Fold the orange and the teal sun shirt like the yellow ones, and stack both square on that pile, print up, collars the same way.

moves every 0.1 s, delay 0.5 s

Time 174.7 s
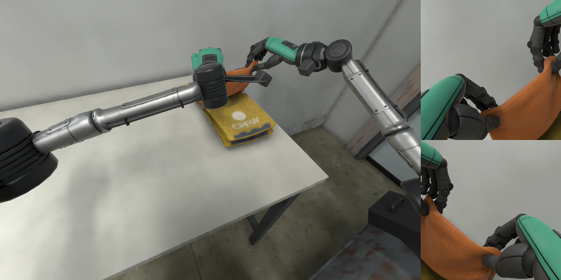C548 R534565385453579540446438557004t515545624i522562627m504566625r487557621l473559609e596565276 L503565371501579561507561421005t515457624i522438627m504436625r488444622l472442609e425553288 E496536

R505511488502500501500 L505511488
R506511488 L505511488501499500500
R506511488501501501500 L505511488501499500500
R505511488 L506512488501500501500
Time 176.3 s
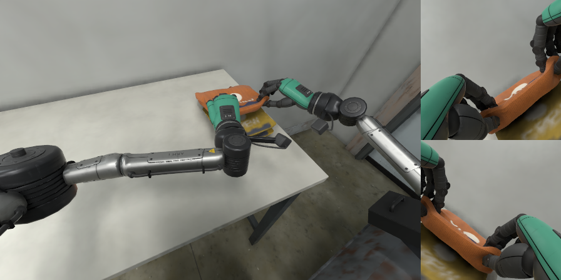C548 R543583365451574547450433555004t515545624i522562627m504566625r487557621l473559609e607574252 L511583351498574567508567426005t515456624i522438627m504435625r488444622l472442609e430563285 E496536

R503503492 L504503492
R503502492 L503503492
R502502495
R501500498e502498498
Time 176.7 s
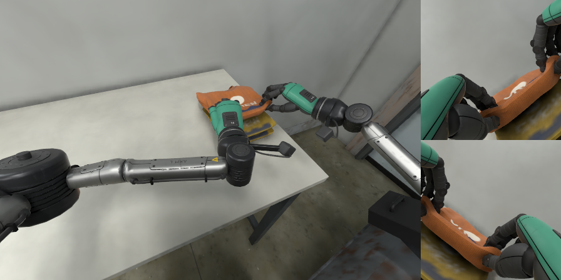C548 R545584362451574547450432554004t515545624i522562627m504566625r487557621l473559609e609574248 L513585348498574568508568427005t515456624i522438627m504435625r488444622l472442609e431564285 E496536

Re501498500
L500500500501500500500
L500500499
hold
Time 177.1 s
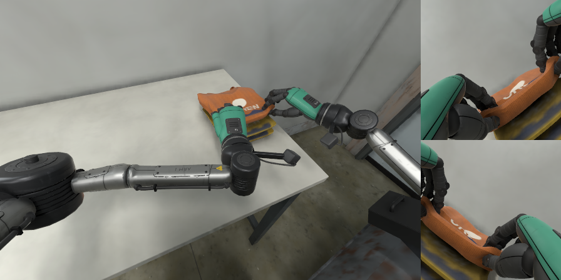C548 R546586358451573547451432555004t515545624i522562627m504567625r487557621l473559609e610575245 L515586344498573568508568427005t515456624i522438627m504435625r488444622l472442609e432566284 E496536

R500499500501500500500
R502499498 L502499498
R503500495 L503499495
R504500494 L504500494
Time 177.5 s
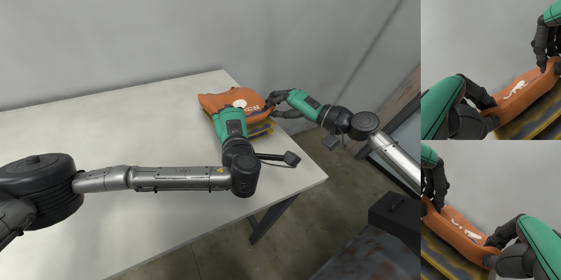C548 R546586358450573547451432555004t515545624i522562627m504566625r487557621l473559609e610574245 L515586344497573568508568427005t515456624i522438627m504435625r488444622l472442609e432566284 E496536

R504500494 L504500494
R504499494 L504500495
R504500494 L504500494
R504500494 L504500494e502498502
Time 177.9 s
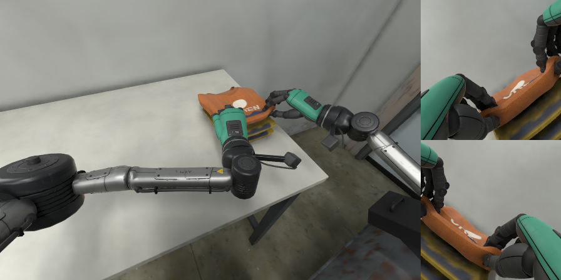C548 R547586358451573547451432554004t515545624i522562627m504567625r487557621l473559609e610574244 L515586344498573568508568427005t515456624i522438627m504435625r488444622l472442609e433566284 E496536

R503500494 L503499494
R502500497 L502499497
hold
hold
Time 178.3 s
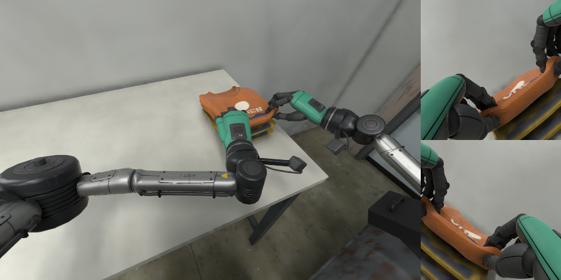C548 R549586355451573547451432554004t515545624i522562627m504566625r487557621l473559609e611574241 L517586341497573568508568427005t515456624i522438627m504435625r488444622l472442609e435567284 E496536

hold
L500500499500501500500
R500499499i498485495
Rt502509496i499491497m500498499r500504501l499504501 Lt501491496i499510496m500501499r500496500l500496501
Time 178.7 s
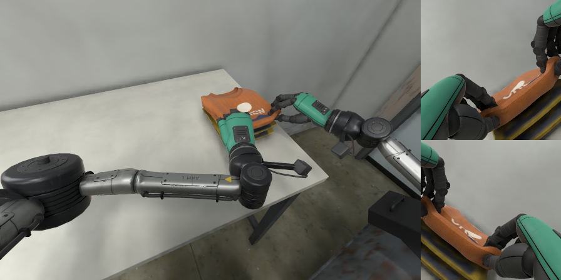C548 R550586354451573547451432554004t515545624i522562627m504567625r487557621l473559609e612574240 L518586340497573568508568427005t515456624i522438627m504435625r488444622l472442609e436566285 E496536

Rt501490500i499503499m500504500r500510501l500510501 L500499500t500510500i499498498m500495500r500491500l499491501
Rt501478500i500510499m500507500r501515500l499515500 Lt500523501i499489499m500491501r500487500l500487500
Rt500474500i499512499m500507500r501510499 Lt500524501i500488499m500491501r500490499l501486499
Rt500479499i500510499r500509499l500508499 Lt500518500i500489499r500490500l500489499
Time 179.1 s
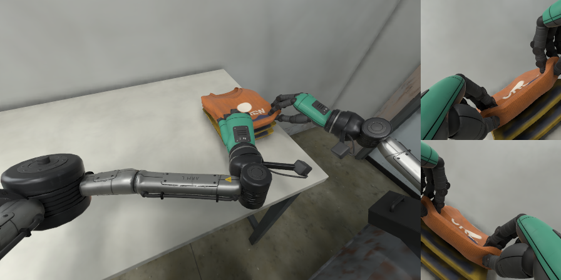C548 R550586353450573547451432554004t515545624i522562627m504566625r487557621l473559609e612574240 L518586339498573568507568427005t515456624i522438627m504435625r488444622l472442609e435566284 E496536

Rt500491500i500504500 Lt500507500i500496500m500498500r500493500l501494500
Rt500499500i500501500 Lt500501500i500499500
hold
R500499500 L500499499i500501500
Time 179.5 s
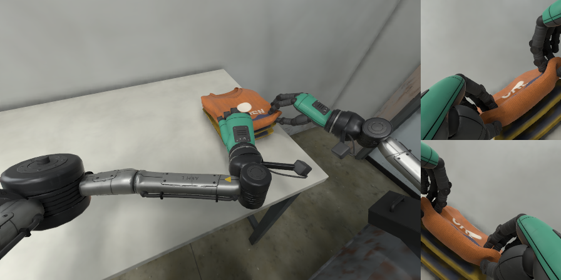C548 R550586353450573547451432554029t515528625i521570626m504572625r488570622l472573610e612574240 L518586339498573568507568427031t515474625i521429626m504428625r488432622l472430610e435566284 E496536

R500499499
R500499499
R500499499
L500499499
R500499500
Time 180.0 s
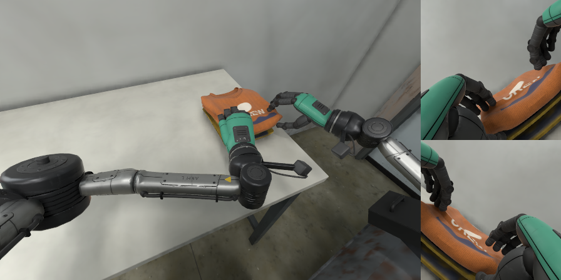C548 R550586353450573547451432554040t515519624i521574626m504574625r487575621l472576609e612574240 L518586339498573568507568427040t515481625i521426625m504426625r488426622l473424610e435566284 E496536

hold
R500499499 L500499500
hold
R500499499 L500498499
hold
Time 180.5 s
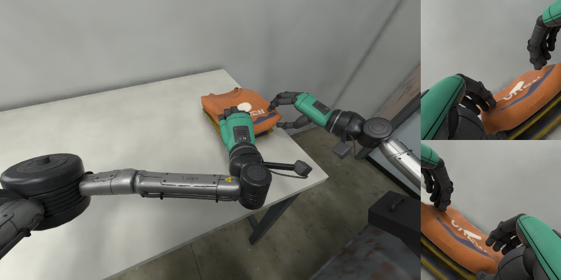C548 R550586353450573547451432554040t515520624i521574626m504574625r487575621l472576609e612574239 L518586339498573568507568427040t515481625i521426626m504426625r488426622l473424610e435566284 E496536

hold
R500499500
hold
hold
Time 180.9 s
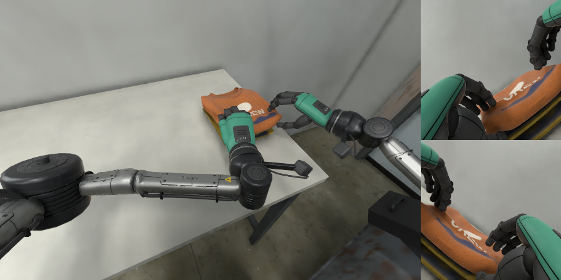C548 R550585353450573547451432554040t515520624i521574626m504574625r487575621l472576609e612573239 L518585339498573568507568427040t515481625i521426626m504426625r488426622l473424610e435566285 E496536

L500500500
hold
L500501500
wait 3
R502497498 L500497498
R504495496 L500494495
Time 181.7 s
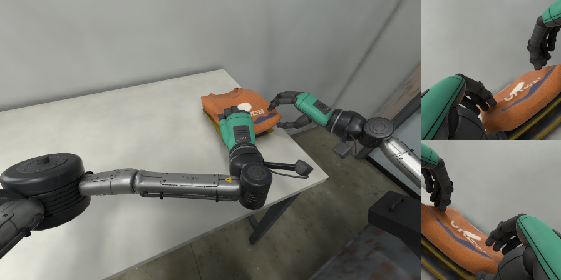C548 R550585353450573547451432554040t515520624i521574626m504574625r487575621l472576609e612573239 L518585339498573568507568427040t515481625i521426626m504426625r488426622l473424610e435566284 E496536

R504494495e505493495 L500493494500499500500
R503494495e505493495 L500493494
R504493495e504495495 L501493494
R504494495e504496495 L500493494
R504494496e504496495 L500493494
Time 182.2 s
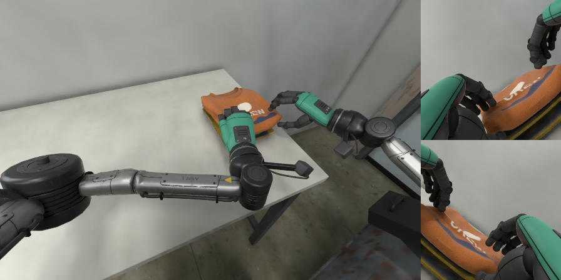C548 R551584352451573547451432554040t515520624i521574626m504574625r487575621l472576609e613573238 L518584338498573568507568427040t515481625i521426626m504426625r488426622l473424610e435566284 E496536

R504494496e505494496 L499493494499500500500
R503490497498502497500e511481499 L495490494496500500500
R503486499496503494500e517465504 L490486495493499501500
R502484500495504493500 L488484496492499501500
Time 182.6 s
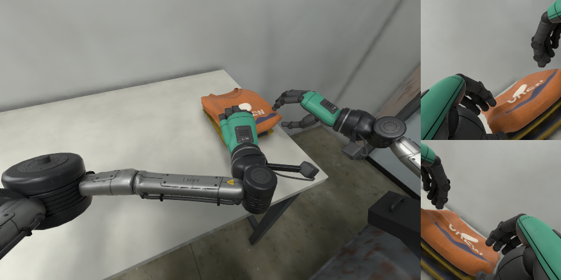C548 R552582350450573547451432554040t515520624i521574626m504574625r487575621l472576609e615570236 L518582336498573568508568427040t515481625i521426626m504426625r488426622l473424610e436566285 E496536

R502485501494504493500 L489484496491500501500
R502485501494504493500 L488484496491500501500
R503485501495504494500 L487485496492500501500
R500484503495505495500 L479487496492499500500
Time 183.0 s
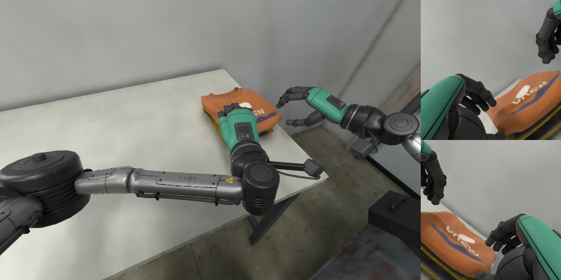C548 R554578349455576546450435557040t515520624i521574626m504574625r487575621l472576609e619562236 L516577333497577564508564424040t515481625i521426626m504426625r488426622l473424610e434564285 E496536

R498484506494506496500 L471489497493498499500e478496498
R496483508494508497500 L468491498493498499500e474495496
R496484508494508497500 L467491498493498500500
R496483508495508496500 L468491498494499500500
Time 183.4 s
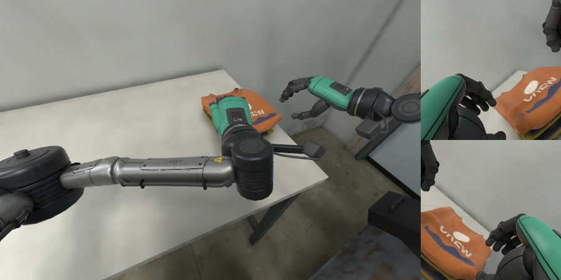C548 R556572349466584542448445565040t515520624i521574626m504574625r487575621l472576609e624543240 L511571331496584554507554416040t515481625i521426626m504426625r488426622l473424610e431563286 E496536

R496484508495508496500 L468492497494499499500
R496484508494508497500 L467491498493498499500
R496484508494508497500 L467491498493498500500
R496484509495508497500 L468491498493498500500e476493490
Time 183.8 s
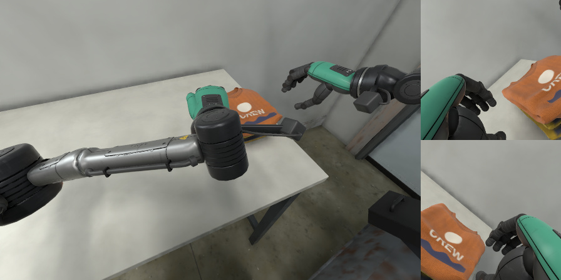C548 R555565352474589538452454575040t515520624i521574625m504574625r487575621l472576609e623546245 L498567330496589544510545411040t515481625i521426626m504426625r488426622l473424610e421561284 E496536

R496484508495507497500 L468491498493498499500
R496484508494507496500 L467491498494498499500
R496485508495507496500 L469492498494499500500
R497490505497505498500 L481495499496499500500
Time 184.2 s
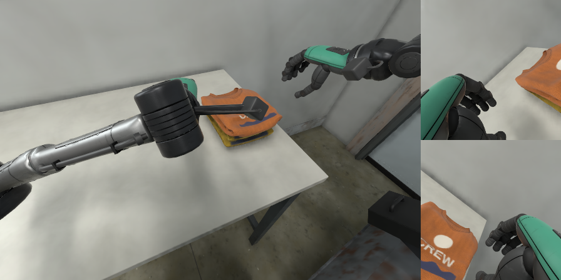C548 R554558356483593532460464584040t515520624i521574625m504574625r487575621l472576609e618552255 L483564328496593536512536407040t515481625i521426626m504426625r488426622l473424610e410560279 E496536

L494498499
hold
hold
hold
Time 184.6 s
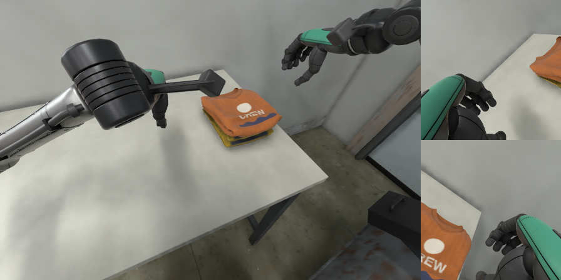C548 R552552359491596526468473591040t515520624i521574626m504574625r487575621l472576609e612552266 L470560327496596527515527405040t515481625i521426626m504426625r488426622l473424610e400558274 E496536

hold
hold
R500500500
hold
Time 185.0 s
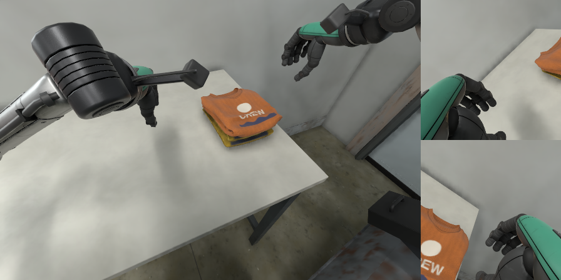C548 R552551360491597525470474592040t515520624i521574626m504574625r487575621l472576609e611552268 L468560327496597525515526405040t515481625i521426626m504426625r488426622l473424610e399558273 E496536

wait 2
R501507509497497500500t500494500i500505500m500505500r500505500l500506500 L506504510498499498500t500505500i500495500m500495500r500495500l500495500
R502515519494495501500t500489500i500511500m500511500r500511500l500511500 L513509521496498496500t500511500i500489500m500490500r500489500l500489500
R503518525493494501500t500484500i500515500m500516500r500516500l501512500 L516512526495498495500t500515500i500484500m500485500r500485500l500485499
R503518525494494501500 L515511526496498495500t500512500m500488500r500488500
R503517523494495501500 L515510524496498495500
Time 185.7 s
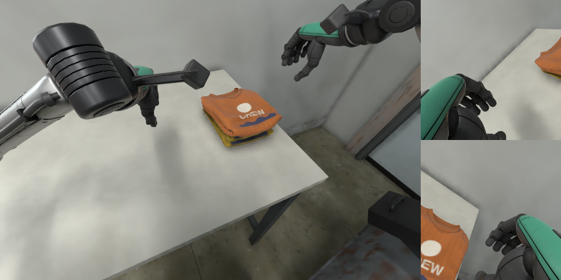C548 R552551360492597525469474592040t515520624i521574626m504574625r487575621l472576609e611552268 L468560327496597525515526405040t515481625i521426626m504426625r488426622l473424610e399558273 E496536

R503517522494495501500i500502500l500503499 L515510523496498495500l500498499e516500510
R503517523494494501500 L515511524496498495500
R503518524493494501500 L515511525496497494500
R503518524493495500500 L515510525496497494500l500501501
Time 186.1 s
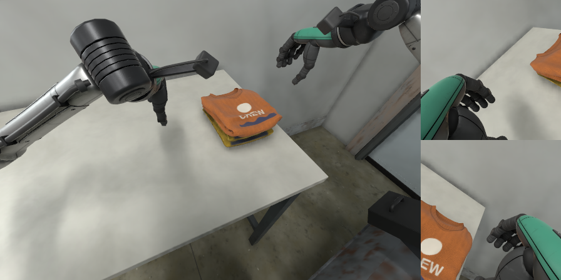C548 R553557367489598515463481591065t515507624i521587626m504587625r487588621l472589609e605554274 L473564335501598519519519404064t515492625i521413626m504414626r488413622l473411609e406560277 E496536

R503517524494495500500 L515510524496498495500
R503517523494494501500 L515511524496498495500l500501501
R502518522495495501500 L514511523496498495500l500499500
R500518514497497500500 L509513515
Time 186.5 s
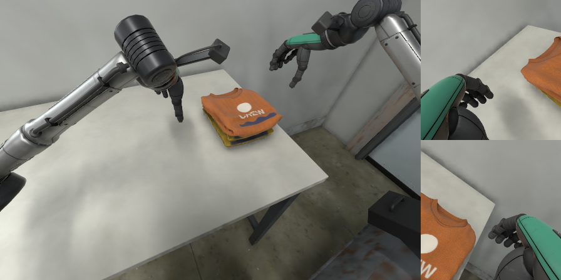C548 R554565377486599504455490589073t515503624i521590626m504591625r487592621l473592608e596553282 L480569346508599512523510403072t515497625i521410626m504409626r488409622l473408608e414560282 E496536

R499516505 L504515507
R498516501 L501516502
R498516501 L501516501
R498516501 L501516502
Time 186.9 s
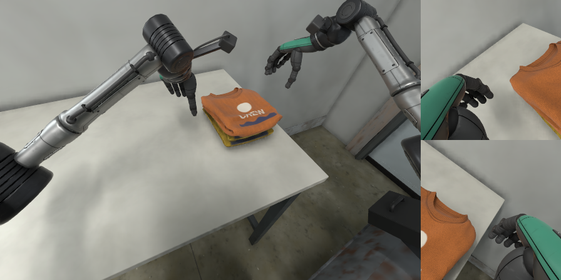C548 R556573387485599493447498585073t515503624i521591626m504591625r487592621l473592608e584547292 L487574356515599505527501404072t515497625i521410626m504409626r488409622l472408608e423560285 E496536

R498516501 L501517503e499504497
R498517501 L501517503e499504498
R498515501 L501515502e500504498
R499510500 L501509501
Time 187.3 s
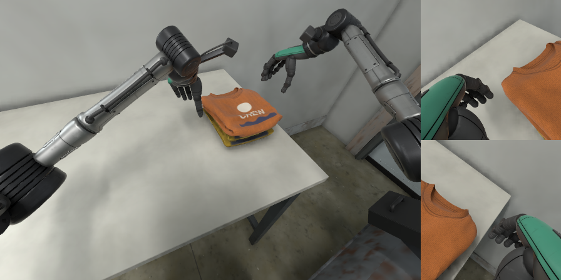C548 R555580389485598490446500584073t515503624i521591626m504591625r487592621l473592608e581549293 L489580359516599504527500404072t515497625i521410626m504409626r488409622l472407608e424563284 E496536

hold
L500500499
R500499500
hold
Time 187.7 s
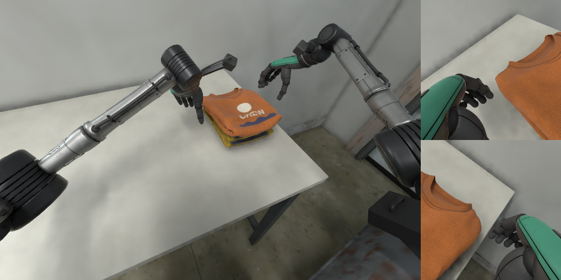C548 R554588390485598491446500584073t515503624i521591626m504591625r487592621l473592608e580551292 L490588361516599505528500404072t515497625i521410626m504409626r488409622l472407608e424565283 E496536

L500500501
R497500499 L502500502500499499500
R494500497 L505500503
R492500497 L507500503
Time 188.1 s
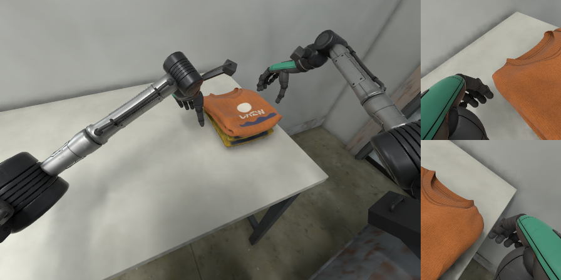C548 R554590390485598491446500584073t515503624i521591626m504591625r487592621l473592608e580552292 L490589361516599505528500404072t515497625i521410626m504409626r488409622l472407608e424565283 E496536

R492500497 L507501504
R492501497500501500500 L506501504
R493501497 L506500504
R494500497 L505499503
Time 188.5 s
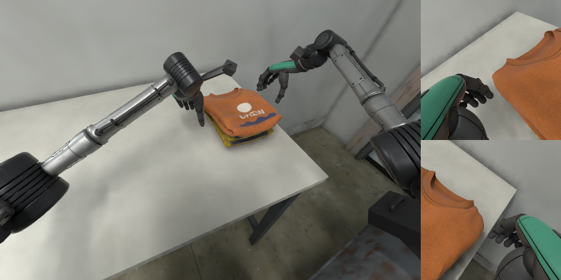C548 R553590390485598491446500584073t515503624i521591626m504591625r487592621l473592608e580552292 L490589361517598505528500404072t515497625i521410626m504409626r488409622l472407608e425565283 E496536

R494499497 L503500501
R495500497 L503500501
R495500498 L503499501
R495500498 L503499501
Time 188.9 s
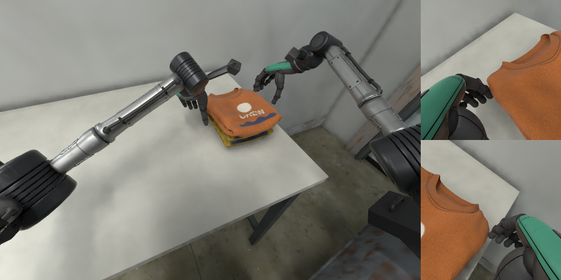C548 R550590388486599491447500585073t515503624i521591626m504591625r487592621l473592608e581554291 L493590363517598505528500404072t515497625i521410626m504409626r488409622l472407608e428564284 E496536

R495499497 L503500501
R495499497 L503500501
R495500497 L503499501
R495500497 L503499501
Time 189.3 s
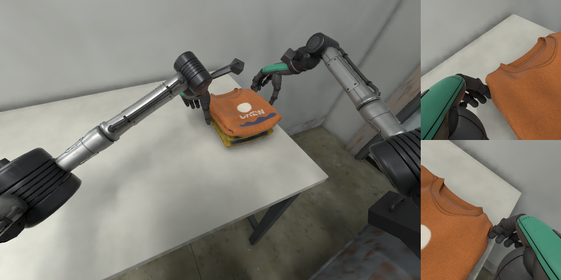C548 R547590387485599491447500585073t515503624i521591626m504591625r487592621l473592608e581555291 L495590364517598505528500404072t515497625i521410626m504409626r488409622l472407608e430564285 E496536

R496500497 L503500501
R496500498i501500500 L503500501
R495500498 L503499501
R494500497 L503499501
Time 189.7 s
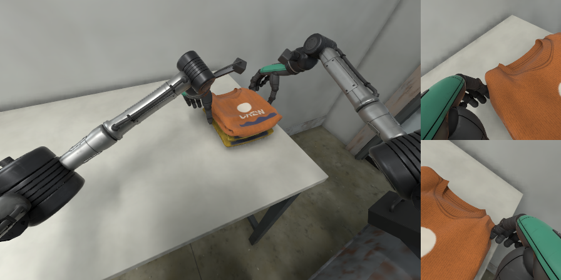C548 R545590387485599491447500585073t515503624i520591626m504591625r487592621l473592608e581556290 L496590365517598505528500404072t515497625i521410626m504409626r488409622l472407608e431564285 E496536

R495500497 L503500501
R495501497 L504500502
R495501498 L505500502
hold
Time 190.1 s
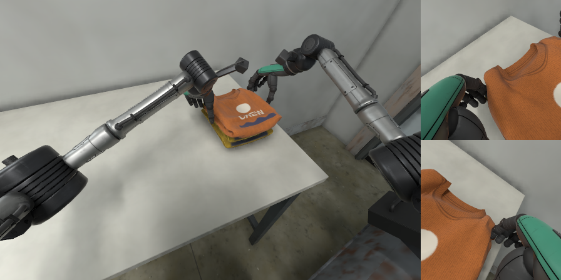C548 R543590386485599491447500585073t515503624i521591626m504591625r487592621l473592608e581557290 L497590365517598505529500404072t515497625i521410626m504410625r488409622l472407608e433563286 E496536

R499501499i502499499 Lm501499500
hold
Ri502499500 Lm501499500
hold
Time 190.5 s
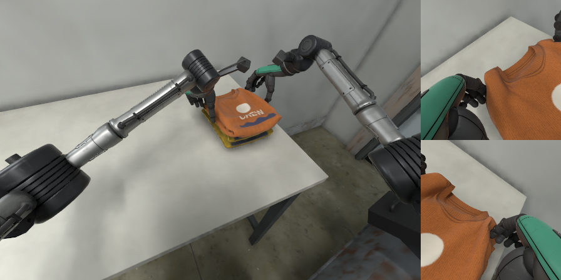C548 R541590385485599491447499585073t515503624i520591625m504591625r487592621l473592608e582558289 L499590366517598505529500404072t515497625i521410626m503410625r488409622l472407608e434563286 E496536

hold
hold
R500499500499499500500t500502500i500495500m500498500r500498500l500499501 L499499499i500501500m500501500r500501500l500504501
R501498500t500505500i499493500m500495500r500494500l500495501 L498498499t500497500i500504500m499505500r500504500l500507501
R502497500t500505500l500496501 L497497499
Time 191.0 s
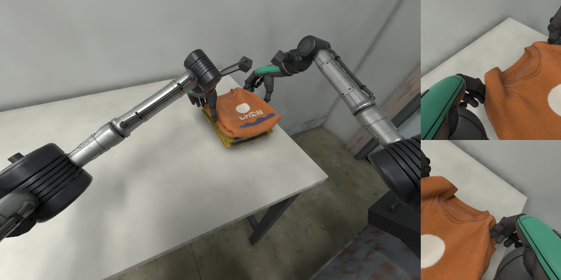C548 R541590385485599491447499585073t515503624i522591625m504591625r487592621l473592608e582558289 L499590366517598505528500404072t515497625i521410626m505409625r488409622l472407608e434563286 E496536

R502497501t500505500i500495500m500495500r500494500l500495501 L497497499t500497500i500504500m500505500r500505500
R504497502t500501500i500498500m500499500r500495500l500496500 L497497498t500497500i500504500m500504500r500504500
R505498502t500509500i500494500m500498500r500494500l500494500 L495498497500501500500t500497500i500504500
R506499502499500500500t501517499i500490500m500496500r500495500l500495500 L494498497t500497500
R506499503t501522497i500488499m500494499r500496500 L494499497t500501500i501500500r500502500l500501500
